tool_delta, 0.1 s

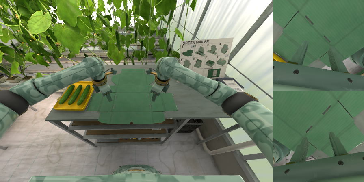R 116 431 338, -6 100 2, 55 2 84, 50. L -169 429 337, 6 100 3, 55 -1 -83, 50. Base. Head 0 49. Camera 512, 0 75 66, 100 0 0

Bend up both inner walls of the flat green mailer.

R518492513501501480500 L518507514499501520500 B500500500
